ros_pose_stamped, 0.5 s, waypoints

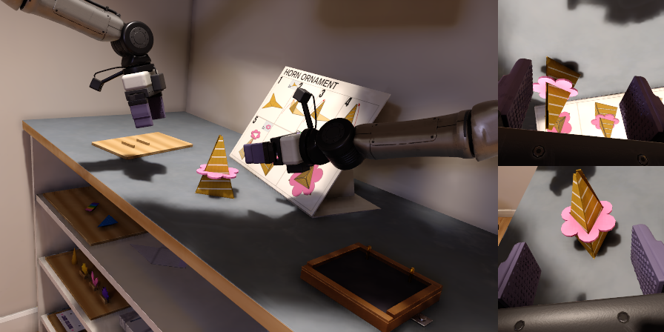R 211 7 131, 51 80 -31, 84 -54 0, 85. L 313 275 145, -1 -28 -96, 100 -4 0, 82. Base. Camera -689 -8 382, 95 5 -31, 8 -99 11
right_pose: {position: {x: 0.2106, y: 0.0072, z: 0.1314}, orientation: {x: -0.709, y: -0.389, z: -0.515, w: 0.285}}
right_gripper: {position: 0.0851}
left_pose: {position: {x: 0.3135, y: 0.2750, z: 0.1451}, orientation: {x: 0.714, y: 0.685, z: -0.102, w: 0.098}}
left_gripper: {position: 0.0818}
base: {forward: 0.0000, left: 0.0000, turn_left: 0.000}

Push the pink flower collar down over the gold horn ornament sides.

finished: true
